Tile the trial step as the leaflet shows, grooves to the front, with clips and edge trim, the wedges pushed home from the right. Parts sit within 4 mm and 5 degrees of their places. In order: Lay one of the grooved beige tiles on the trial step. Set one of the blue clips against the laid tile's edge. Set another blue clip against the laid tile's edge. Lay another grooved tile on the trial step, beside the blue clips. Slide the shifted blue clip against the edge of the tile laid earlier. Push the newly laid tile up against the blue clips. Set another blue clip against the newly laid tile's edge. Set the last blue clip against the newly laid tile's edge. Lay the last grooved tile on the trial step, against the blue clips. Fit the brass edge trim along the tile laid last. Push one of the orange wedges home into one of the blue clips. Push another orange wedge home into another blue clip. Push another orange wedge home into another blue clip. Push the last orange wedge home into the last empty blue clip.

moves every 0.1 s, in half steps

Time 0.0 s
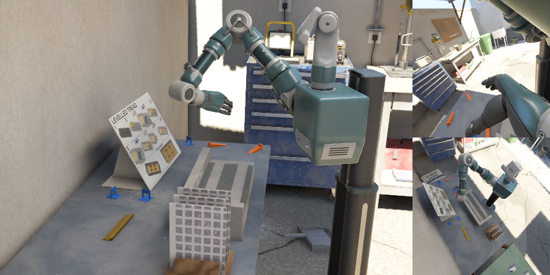C519 R509632731504554584600496497096t515488623i521606624m504606625r487607622l472604602e531560727

R504498498
hold
Ri501500500r500489501l500498501
Ri502500500m501500500r500458494l502476507
Ri502500500m502500500r502437467l506446496
Rm502500500r503451448l507440468
Rl505463455
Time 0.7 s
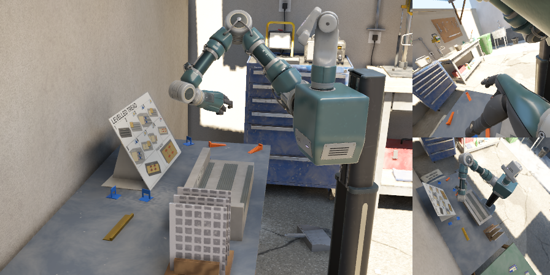C519 R509632731504554584600496497096t515488623i523605624m506606625r489542590l477549597e531560727

Rl501490466
Rl500500486
Rr500500495l500501494
R502496499
R502488499e498492501
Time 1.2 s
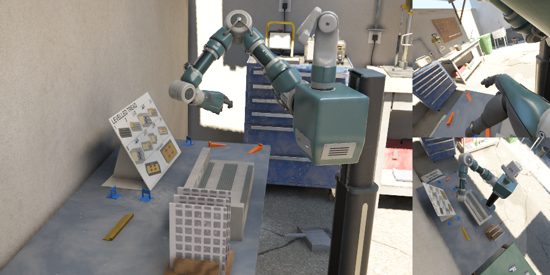C519 R509632731505554584600496497096t515488623i523606624m506606625r490540568l478539561e531560727

R504478498e498480501
R503468496e498470501
R503458496e501464502
R502450499e504458503
R504450498e502458504
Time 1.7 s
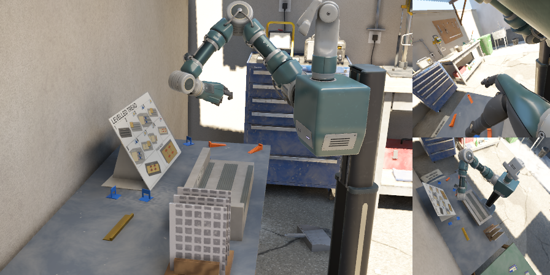C519 R509624731504554584600496497096t515488623i523606624m506606625r490540566l479539560e531551727

R504454498e499458503
R504458498e498460501
R502458499e498460501
R501456497e498460501
R503456496e498460501
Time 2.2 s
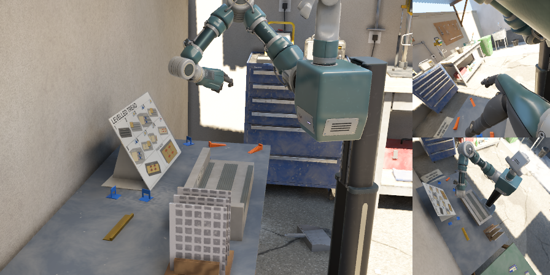C519 R509610731504554584600496497096t515488623i523606624m506606625r490540566l479539560e531539727

R504456498e501460502
R504458498e501462502
R504462498e498464501
R504460498e498462501
R504458498e499462503
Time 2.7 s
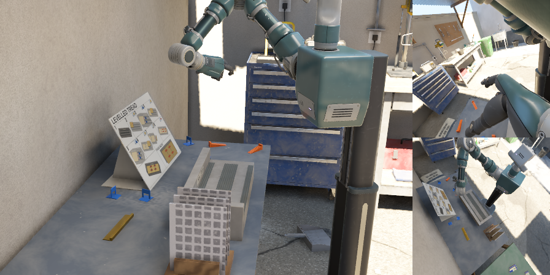C519 R509599731505554584600496497096t515488623i523606624m506606625r490540566l479539560e531528727

R504460498e496464502
R504460498e498462501
R504458498e498462501
R503458496e498462501
R503460496e498462501
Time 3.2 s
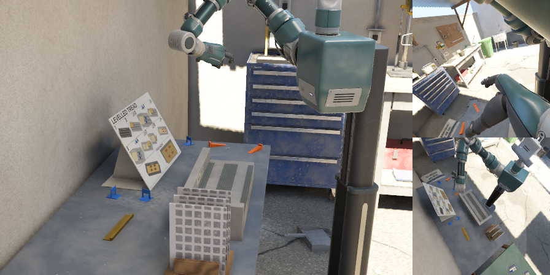C519 R509588731504554584600496497096t515488623i523606624m506606625r490540566l479539560e531517727

R502460499e498462501
R502464499e496464502
R504472498e492468502
R504482498e494480501
Re498494501
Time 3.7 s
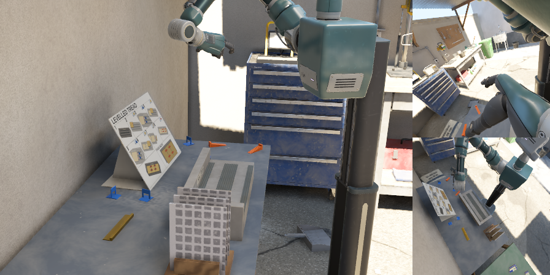C519 R509580731505554584600496497096t515488623i523606624m506606625r490540566l479539560e530508727

hold
hold
hold
hold
B500500501
B497503507
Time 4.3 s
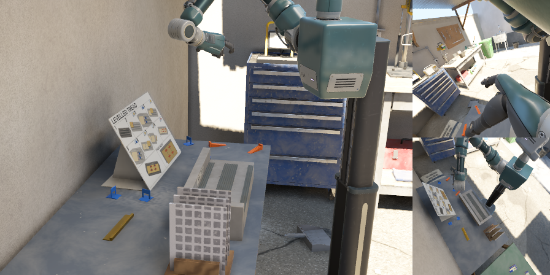C519 R509580731504554584600496497096t515488623i523606624m506606625r490540566l479539560e530508727

B493507516
B488511527
R507496492 B483514537
B479518546
B476521554
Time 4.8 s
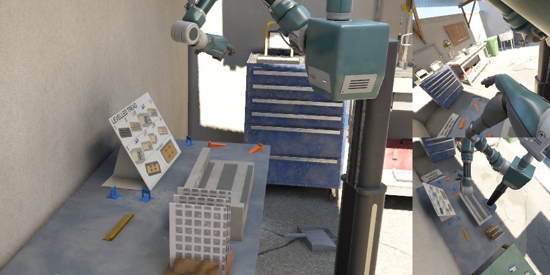C519 R508580715495554584600496508096t515488623i523606624m506606625r490540566l479539560e530508713

B473524562
B469525568
B467527573
B465528576
B464529579
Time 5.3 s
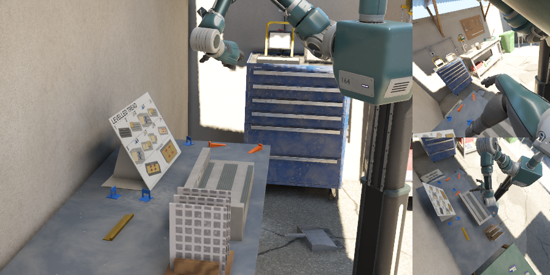C519 R512580683476554581595496531096t515488623i523606624m506606625r490540566l479539560e535508683

B463529580
B463530580
B464529579
B466528576
B468526571
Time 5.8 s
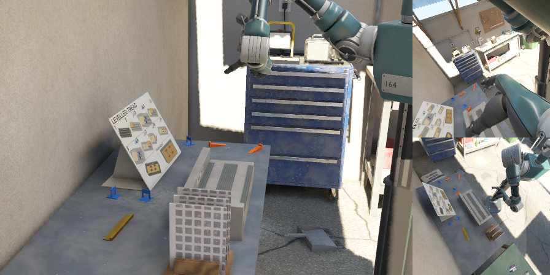C519 R529580644453554570582496558096t515488623i523606624m506606625r490540566l479539560e550508651

B471524565
B474522559
B477520552
B481517543
B485513533
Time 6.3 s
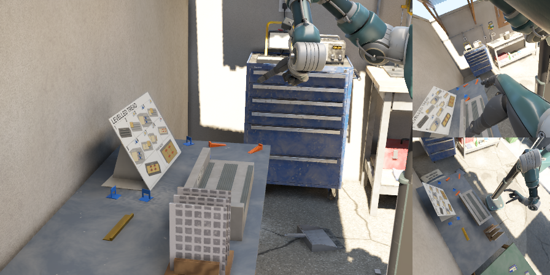C519 R549580617438554557565496576096t515488623i523606624m506606625r490540566l479539560e566508631

B490509523
B494505514
hold
hold
hold
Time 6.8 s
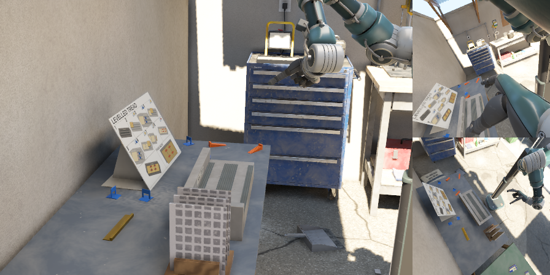C519 R553580613435554554562496579096t515488623i523606624m506606625r490540566l479539560e570508627

hold
hold
R505498502
R499500503496502502500
R490502503490504507500
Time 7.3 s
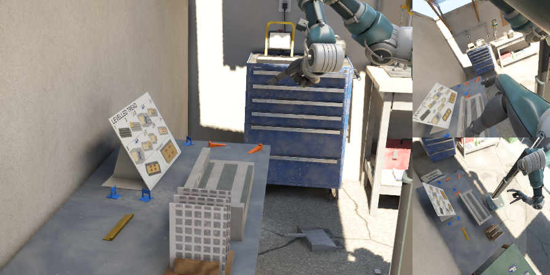C519 R554580612435554554562497578096t515488623i523606624m506606625r490540566l479539560e570508628

R480504502480508513500e488508532
R471506502471514518500e482514546
R463510504463518524500e479518557
R454512504456524528500e477524567
R446512502451530531500e477532576
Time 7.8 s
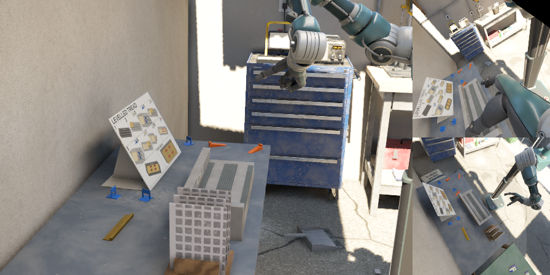C519 R544583613432556547570531565096t515488623i523606624m506606625r490540566l479539560e565512641

R439516501446536534500e476544581
R434520499439542535500e476554586
R430522497437546534500e477566588
R429524495436552532500e479578584
R427530492434556529500e482590576
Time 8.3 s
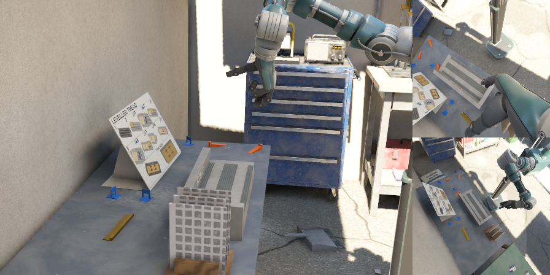C519 R525589612433560543568574504096t515488623i523606624m506606625r490540566l479539560e559527663

R429534486432558525500e485598565
R430536481434560520500e487606552
R436538473436560516500e491616541
R439540467438560511500
R445540457439556506500
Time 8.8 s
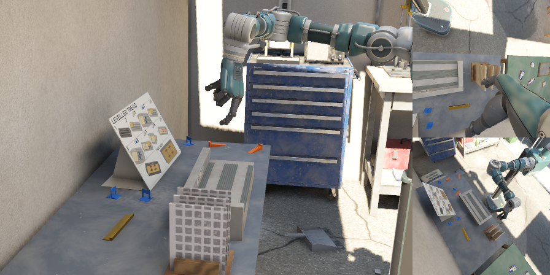C519 R508599607443573539539565435096t515488623i523606624m506606625r490540566l479539560e556555676

R451540451445552503500e500612496
R461536448448548501500e500610484
R470532444451542497500e503598476
R475528445459536495500e505582472
R481520449463530495500e503564469
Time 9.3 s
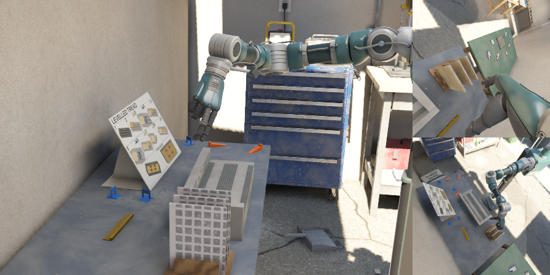C519 R496611591460590519498520402096t515488623i523606624m506606625r490540566l479539560e557580671

R489518454469524494500e505552472
R492514464475518495500e505542475
R495508471483514498500
R499504482490508499500
hold
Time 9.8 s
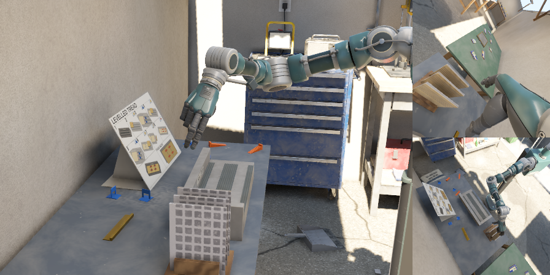C519 R493615581466594507482501402096t515488623i523606624m506606625r490540566l479539560e558590665

hold
hold
hold
hold
R505496502
R506496503
